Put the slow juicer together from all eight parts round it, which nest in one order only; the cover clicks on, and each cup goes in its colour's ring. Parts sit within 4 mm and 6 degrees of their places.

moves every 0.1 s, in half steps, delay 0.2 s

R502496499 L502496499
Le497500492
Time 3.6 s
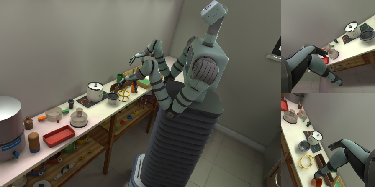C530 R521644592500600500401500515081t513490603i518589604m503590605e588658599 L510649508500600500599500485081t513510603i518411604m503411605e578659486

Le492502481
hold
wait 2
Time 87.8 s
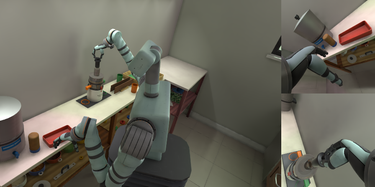C530 R451640582500600500400500505016t514524604i518552605m504552605e523649578 L448693423500600500599500485081t513510603i518411604m503411605e505707391

R502502496
R503510495
R503520495
R503526498
R503528498e497534490
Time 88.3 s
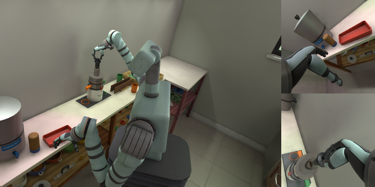C530 R451642582500600501400500506016t514524604i518552605m504552605e524650577 L448693423500600500599500485081t513510603i518411604m503411605e505707391

R502530496
R502530496
R503526498
R503520498
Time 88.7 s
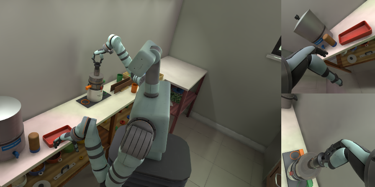C530 R451648582500600500400500505016t514524604i518552605m504552605e524657576 L448693423500600500599500485081t513510603i518411604m503411605e505707391

R500512497
R500510497
R503508498
R503502498
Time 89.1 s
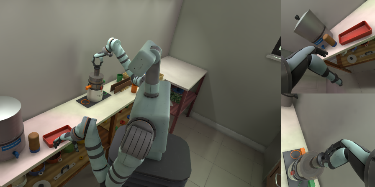C530 R451654582500600500400500506016t514524604i518552605m504552605e525661574 L448693423500600500599500485081t513510603i518411604m503411605e505707391

Rt499510497i499494498m500496499
Rt500511497m500495499
Rt500513497i499493498
Rt500509497i500495498m500496499
Rt500503499i500498499m500499499
Rt500499500i500501500m500501500
Rt500499500i500502500m500502500
Rt500498500i500502500m500503500
Rt500498500i500503500m500503500
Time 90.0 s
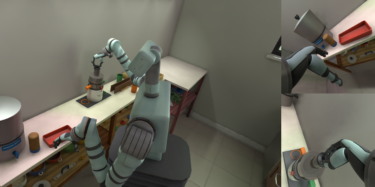C530 R451655581499600501400499505016t513523604i518552605m503552604e525662574 L448693423500600500599500485081t513510603i518411604m503411605e505707391

Rt500494500i500507500m500508501
Rt500496500i500508500m500509501
Ri500508500m501509501
Ri500503500m501507501
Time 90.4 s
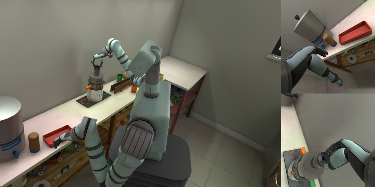C530 R451655582500600501400499505023t513521604i518556605m503555604e525662574 L448693423500600500599500485081t513510603i518411604m503411605e505707391

Ri500500501
Rm500499501
Rm500497500
hold
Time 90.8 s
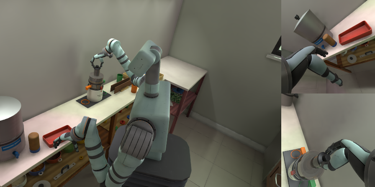C530 R451655582500600500400500505034t513518604i518562605m504565605e525663574 L448693423500600500599500485081t513510603i518411604m503411605e505707391

hold
R502482499
R503468500e493478508
R507464509e493476508
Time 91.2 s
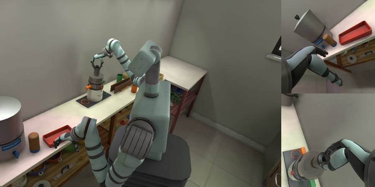C530 R451655582500600500400500505032t513517604i518562606m504562605e525663574 L448693423500600500599500485081t513510603i518411604m503411605e505707391

R515468522500502500500t500497501i500503500m499502500e501480507
R523480538497510500500t500491501i500509500m499508500e509488505
R528496552496518501500t500486500i500514500m500513500e515500503
R533510561493526501500t500486500i500513500m500513500e517512499
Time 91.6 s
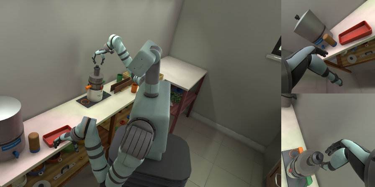C530 R453649586500600500400500507034t513516604i518563606m504563605e525658576 L448693423500600500599500485081t513510603i518411604m503411605e505707391

R536520568491532502500e518520496
R536526568491536502500e515524493
R536530568491536502500m500502500e511526491
R536534568492536503500
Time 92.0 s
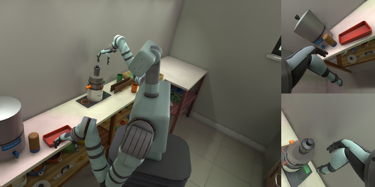C530 R460652600498600494404500528062t513502605i518577606m503577605e529659576 L448693423500600500599500485081t513510603i518411604m503411605e505707391

R537536565494536505500
R535538564494536505500
R535540564492536503500
R534542562494536505500e498522488
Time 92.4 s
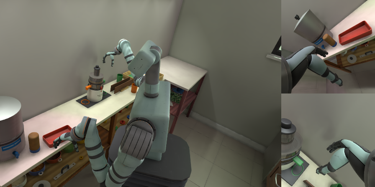C530 R467660615492599488415500552064t513501605i518577606m503578605e531665574 L448693423500600500599500485081t513510603i518411604m503411605e505707391

R534542562497536505500e497522487
R534544562497536505500
R534546562495536507500
R535546559495536507500
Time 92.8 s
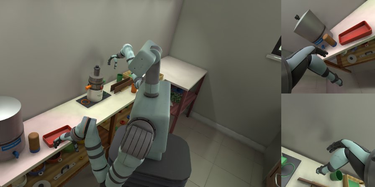C530 R474670629484598485432500573064t513501605i518577606m503578605e532669572 L448693423500600500599500485081t513510603i518411604m503411605e505707391

R535546559496536508500
R533546561499536508500
R532546559499536508500
R533546558499536508500
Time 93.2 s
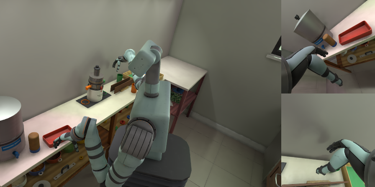C530 R480680642476596485451501587064t513501605i518577606m503578605e534671571 L448693423500600500599500485081t513510603i518411604m503411605e505707391

R533546558499536508500
R530540550501532507500
R524534543499526506500
R520530535501516504500
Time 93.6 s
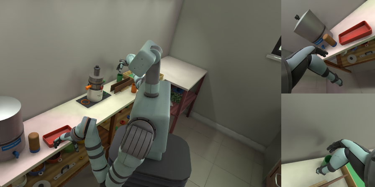C530 R488692657465593491478501598064t513501605i518577606m503578605e534670571 L448693423500600500599500485081t513510603i518411604m503411605e505707391

R516524530
R511512517
R507502505502502499500
hold
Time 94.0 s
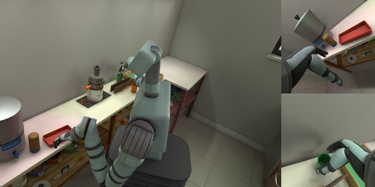C530 R491699665462592495488501599064t513501605i518577606m503578605e533666573 L448693423500600500599500485081t513510603i518411604m503411605e505707391

hold
hold
R501504502
R501512504
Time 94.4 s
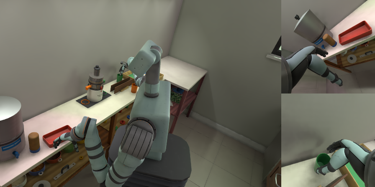C530 R492699665463593495488500599064t513501605i518577606m503578605e533665574 L448693423500600500599500485081t513510603i518411604m503411605e505707391

R500520503
R500526500502500499500
R502524496
R502516496
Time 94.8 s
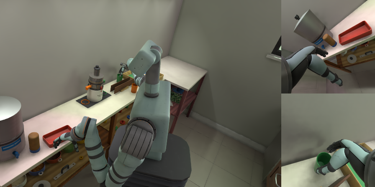C530 R492702666463593495488500599064t513501605i518577606m503578605e532663574 L448693423500600500599500485081t513510603i518411604m503411605e505707391

R502506496
R502498496
hold
Rt500502500i500499500m500497500
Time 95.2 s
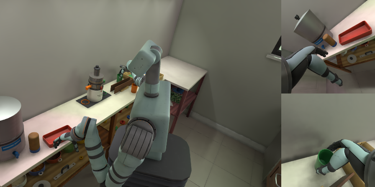C530 R492707666463593496488500599064t513501605i518577606m503578605e531664574 L448693423500600500599500485081t513510603i518411604m503411605e505707391

Rt500504500i500497500m500495500
hold
Rt500504500i500497500m500495500
Rt500504500i500497500m500495500
Ri500497500m500495500
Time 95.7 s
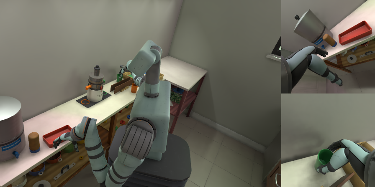C530 R492707666463593496488500599058t513504605i518575606m503573605e531664574 L448693423500600500599500485081t513510603i518411604m503411605e505707391

Rt500504500i500497500m500495500
Rt500504500i500497500m500495500
Rt500499500i500496500m500499500
hold
Ri500496500
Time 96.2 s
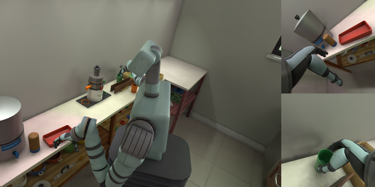C530 R492707666463593496488500599050t513507605i518570606m503568606e531664574 L448693423500600500599500485081t513510603i518411604m503411605e505707391

Ri500495500
hold
Rt500503500i500499500m500498500
Rt500508500i500498499m500497499
Rt500513499i500495499m500496499
hold
R500490497t501512499i500493499m500495499
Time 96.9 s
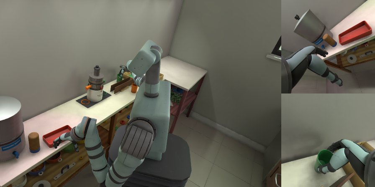C530 R492707666463593496488500599049t513506605i518567606m503567606e531664574 L448693423500600500599500485081t513510603i518411604m503411605e505707391

R500482497i500492499m500494499
R503470498
R503460498
R502462496
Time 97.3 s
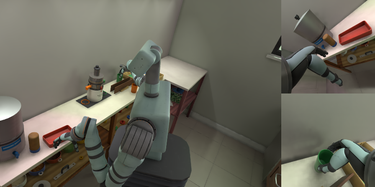C530 R491706666463593496488500599047t513507604i518566605m503567605e531664574 L448693423500600500599500485081t513510603i518411604m503411605e505707391

R502468496
R502480496
hold
hold
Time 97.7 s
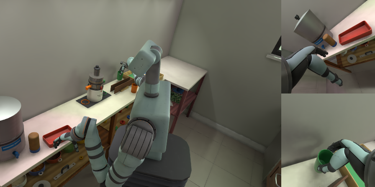C530 R492699666463593496488500599047t513507604i518566605m503566605e532663574 L448693423500600500599500485081t513510603i518411604m503411605e505707391

R496488485500498500500
R489482470500494500500
R475480446500484500500
R461482426500472500500
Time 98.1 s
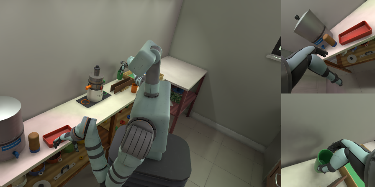C530 R491698665463593495488500599047t513507604i518566605m503566605e533664574 L448693423500600499599500485081t513510603i518411604m503411605e505707391

R453484415500466503500
R449488410498464501500
R451492406498462501500
R454496404498462501500
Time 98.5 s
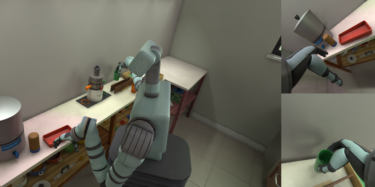C530 R485695653464593491474499596047t513507604i518566605m503566605e535675568 L448693423500600500599500485081t513510603i518411604m503411605e505707391

R457504404498462501500e493534472
R458510406498460501500e492532471
R465516408498462501500
R477520413498466501500
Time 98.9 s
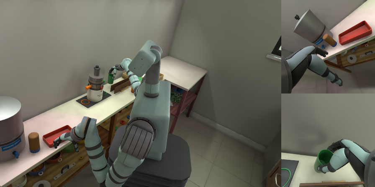C530 R473695630469593480446499584047t513507604i518566605m503566605e535683562 L448693423500600499599500485081t513510603i518411604m503411605e505707391

R490516436498478501500
R500510459497490500500
R503504478
R501502489
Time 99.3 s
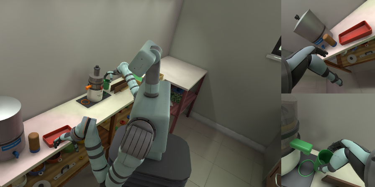C530 R468699613474593474428499569047t513507604i518566605m503566605e536690556 L448693423500600500599500485081t513510603i518411604m503411605e505707391

hold
hold
hold
R497498490
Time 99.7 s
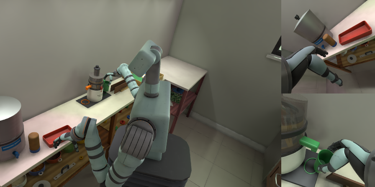C530 R468701610475593473427500568047t513507604i518566605m503566605e537691554 L448693423500600500599500485081t513510603i518411604m503411605e505707391

R492500481502500499500
R487500474503500498500
R485500471504500499500e490514485
R489504476e490514485
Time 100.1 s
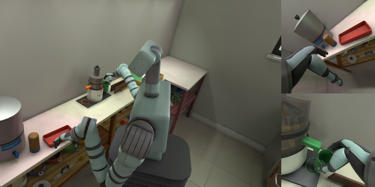C530 R467701608475593473427500568047t513507604i518566605m503566605e537692553 L448693423500600500599500485081t513510603i518411604m503411605e505707391

R492506483502500499500
R497506490
R502508496
R502510499
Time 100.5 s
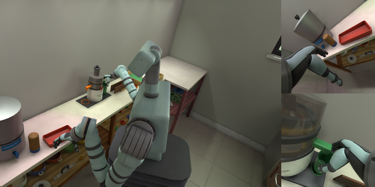C530 R464703603476594475427500568047t513507604i518566605m503566605e536694550 L448693423500600500599500485081t513510603i518411604m503411605e505707392

R502508499
hold
hold
Rt500509500i499495500m501496500
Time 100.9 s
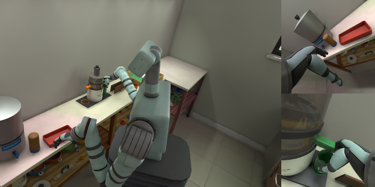C530 R464706603476594475427500568047t513507604i518566605m503566605e536695549 L448693423500600500599500485081t513510603i518411604m503411605e505707392

Rt500503500i500498500m500499500
Rt500499500i500501500m500501500
Rt500499500i500501500
Rt500498500i500502500m500502500
Rt500498500i500502500m500503500
Rt500494500i500507500m500507500
Rt500493500i500511500m500511500
Rt499495500m500509500
Rt499499500
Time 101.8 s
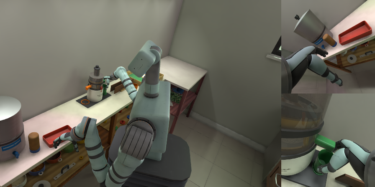C530 R464706603476594475427500568054t513503604i518570605m503571605e536695549 L448693423500600500599500485081t513510603i518411604m503411605e505707392

hold
Rt500501500
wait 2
R506482501
R511468507
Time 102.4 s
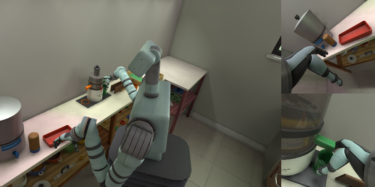C530 R464706603476594475427500568067t513499604i518579605m503579605e536695549 L448693423500600500599500485081t513510603i518411604m503411605e505707392

R523460513502498499500
R539458517505498496500t500501500i500499500m500498500
R563460524514496489500t500505500i500498500m500499500e532482521
R583466531522492480500t500501500i500499500m500499500e545480521
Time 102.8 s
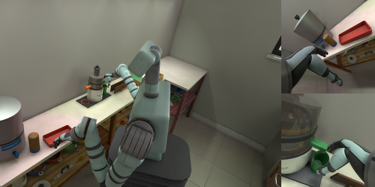C530 R467700605477594476426500568067t513499604i518579605m503579605e538693552 L448693423500600500599500485081t513510603i518411604m503411605e505707392

R591476535525492477500e552480517
R594482538527492476500e554484510
R597488538527492476500e552488502
R595492536528492478500e552492495
